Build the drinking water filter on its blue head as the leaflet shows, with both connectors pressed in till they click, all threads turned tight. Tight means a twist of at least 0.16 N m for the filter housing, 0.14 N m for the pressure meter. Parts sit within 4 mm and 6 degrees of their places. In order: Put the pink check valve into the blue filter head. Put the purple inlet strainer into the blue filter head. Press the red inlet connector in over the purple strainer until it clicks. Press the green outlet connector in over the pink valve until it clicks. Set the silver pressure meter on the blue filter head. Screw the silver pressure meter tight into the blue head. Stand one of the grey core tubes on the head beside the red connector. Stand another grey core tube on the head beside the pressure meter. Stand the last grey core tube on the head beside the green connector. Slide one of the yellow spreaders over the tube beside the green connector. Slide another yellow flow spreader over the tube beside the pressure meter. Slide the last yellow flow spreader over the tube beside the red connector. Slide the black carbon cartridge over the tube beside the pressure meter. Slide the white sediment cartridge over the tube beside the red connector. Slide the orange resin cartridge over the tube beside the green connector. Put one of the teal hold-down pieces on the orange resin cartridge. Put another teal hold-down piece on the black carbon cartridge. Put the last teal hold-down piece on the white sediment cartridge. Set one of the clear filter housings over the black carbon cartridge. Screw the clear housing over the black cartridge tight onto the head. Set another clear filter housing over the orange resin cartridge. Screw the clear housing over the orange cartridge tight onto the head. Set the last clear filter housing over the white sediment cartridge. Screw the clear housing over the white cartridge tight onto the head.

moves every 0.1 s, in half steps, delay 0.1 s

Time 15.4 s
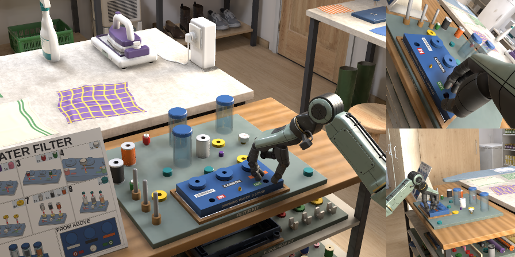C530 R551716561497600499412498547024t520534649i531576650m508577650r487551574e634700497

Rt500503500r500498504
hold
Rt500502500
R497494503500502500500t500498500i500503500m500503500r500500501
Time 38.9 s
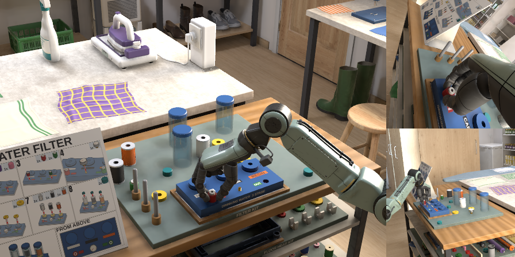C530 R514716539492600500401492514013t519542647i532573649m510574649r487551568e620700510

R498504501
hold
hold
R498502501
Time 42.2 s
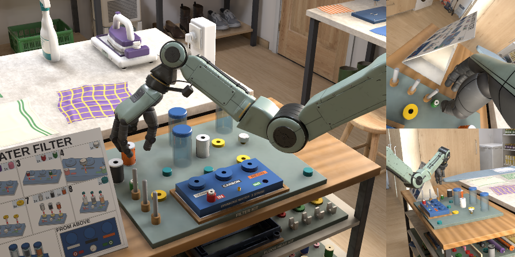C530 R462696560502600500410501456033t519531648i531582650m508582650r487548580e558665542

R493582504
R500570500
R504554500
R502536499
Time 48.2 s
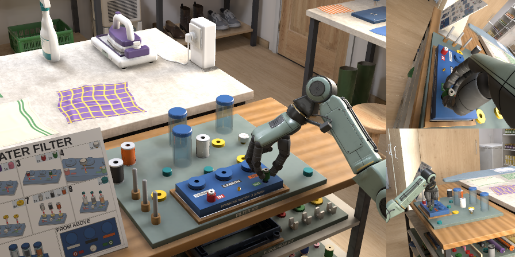C530 R551713561495600497401495488013t520541648i532573649m507573649r487552567e625700510

R500512500t504530487i496483493m500485493
R500514500t504535484i496481492m500483492
R500518500t505539481i496479491m500482491
R500522500t505540480i496478490m499480490
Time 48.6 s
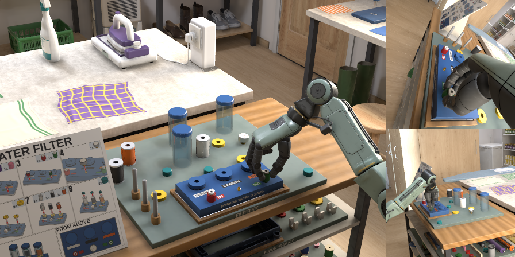C530 R551714561495600497401495488013t520541647i531573649m508573649r487552567e625700509

R499524498
R499528498t505540480i495480492
R499530498
R500528500
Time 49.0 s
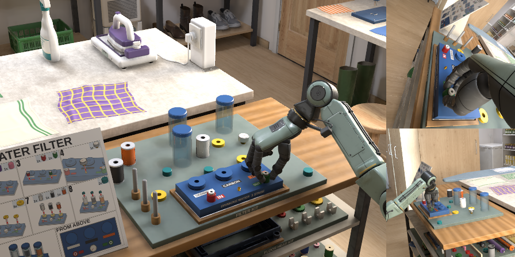C530 R551716561495600497401494488012t520542647i531572649m507573648r487552567e626700509

R498532501
R497502502499500498500
hold
hold
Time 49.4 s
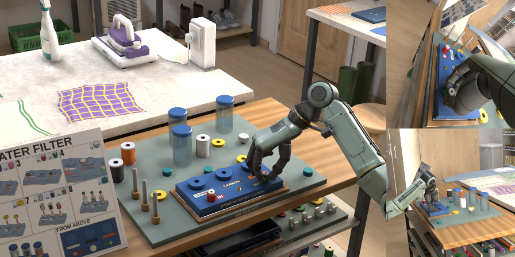C530 R551715561495600497401494487012t520542647i531573649m507573649r487552567e626700509

hold
hold
hold
R500502500
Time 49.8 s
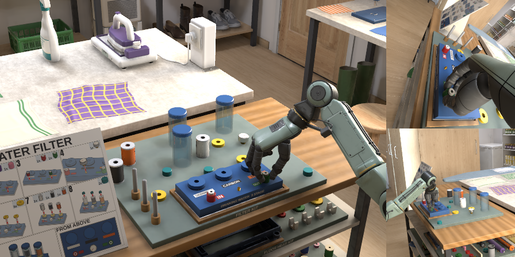C530 R551715561495600497401494487012t520542647i531573649m507573649r487552567e625700509

R500498500
hold
hold
Rt502521492i498489496m500490496
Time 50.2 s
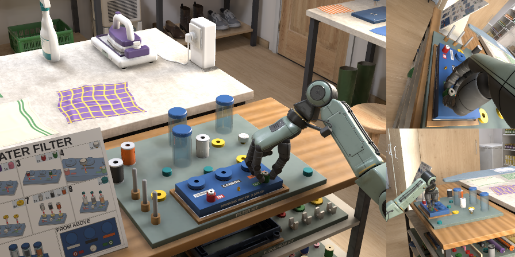C530 R551715561495600497401494487013t520542647i531573649m506573649r487552567e625700509

Rt500500499i500499500m500499500
Rt500499500i500501500m500501500
hold
Rt500501500i500501500m500501500
Rt500500499i500501500m500501500
Rt500496500i500504500m500505500r500500501
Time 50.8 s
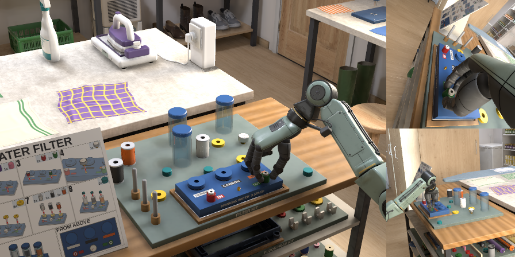C530 R551715561495600497401494487018t519539647i532576650m506575649r487552567e625700509

Rt500494501i499506500m501506500r500498505
Ri499504500r500499506
Ri500501500m501501500r500499506
R500488500i500499500r500499506
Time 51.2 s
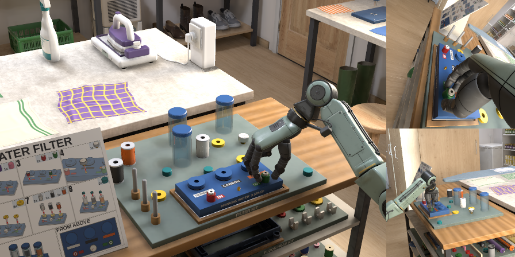C530 R551715561495600497401494487029t519533648i531580650m507581649r487551574e625700509

R500464500r500498505
R495454522t500495500i500504500m501504500r500498504
R490460560501498497500t500493500i500507500m501506500
R485474589501496497500
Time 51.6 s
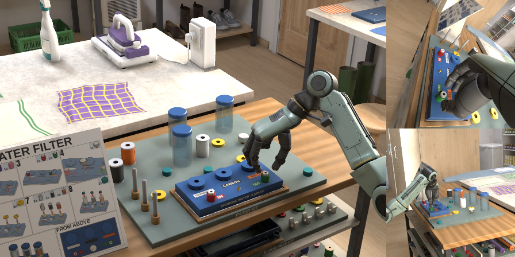C530 R550707567495600497401495487036t519529648i531584650m508584649r487548579e620699518

R483488602501496497500
R484498607502496496500
R484500607503496498500
R484502607503496498500
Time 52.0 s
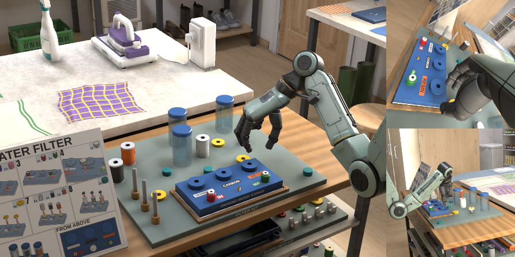C530 R546705590498600498401497483041t519526648i531587650m508586649r487548579e611694537

R482506608503496498500
R481510606503496498500
R483514602503496498500
R486520591
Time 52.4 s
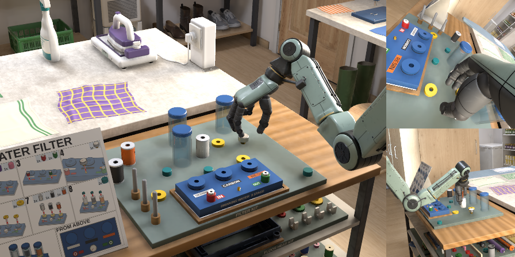C530 R542708614500600498402499480041t519526648i531587650m508586649r487548579e604685555

R489528573504498500500
R492532547
R494532525
R498524508
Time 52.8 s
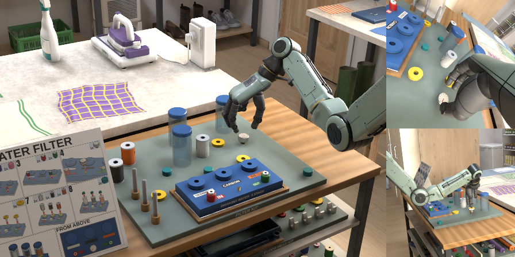C530 R540714626500600499402500479041t519526648i531587650m508586649r487548579e602680562

R500512500
hold
hold
R500514500
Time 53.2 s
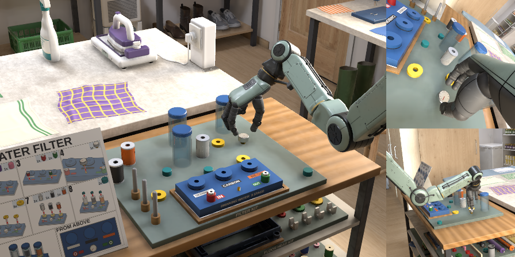C530 R540715626500600500402500479041t519526648i531587650m508586649r487548579e603681561

R500526500t500502500i500499500m500499500
R500528500m500500501
R500524500t501506500i500497500m500498500r500500498
R500516500t500502500m500498500r500500501
